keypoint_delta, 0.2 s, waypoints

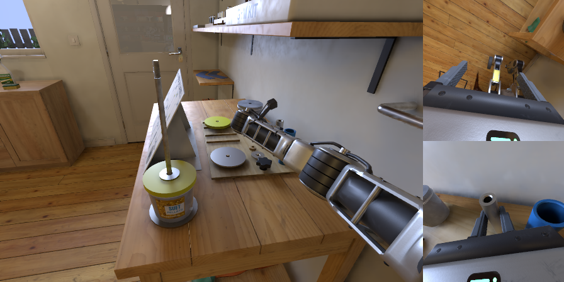R 245 329 666, 73 42 54, 60 0 -80, 26. L -305 198 88, 0 100 0, 92 0 40, 110. Base. Camera 418, 0 48 88, 100 0 0

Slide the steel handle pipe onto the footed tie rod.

R499500500516500479485500521 B500500500
